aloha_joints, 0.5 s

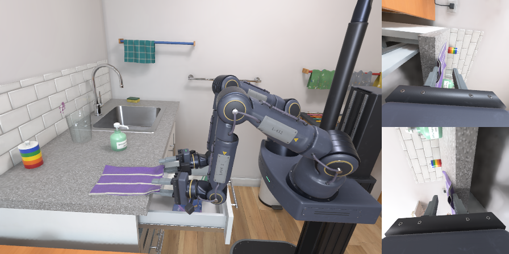R joints -25 76 -10 101 13 -76 -100, 612 8 940, 98 18 -10, -10 0 -99, 36. L joints -11 69 -20 109 -7 -80 -90, 612 145 939, 98 -17 -11, 11 0 99, 36. Torso joints 591. Base. Camera 477 779 1451, 2 -92 -39, -100 -4 3
[-0.184, 1.206, -0.354, 1.908, -0.118, -1.397, -1.565, 0.32, -0.434, 1.325, -0.168, 1.767, 0.228, -1.325, -1.748, 0.33, 0.591, 0.000, 0.000, 0.000]

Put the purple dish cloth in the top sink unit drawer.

[-0.183, 1.206, -0.356, 1.890, -0.120, -1.382, -1.562, 0.33, -0.432, 1.325, -0.171, 1.751, 0.226, -1.307, -1.749, 0.30, 0.591, 0.000, 0.000, 0.000]
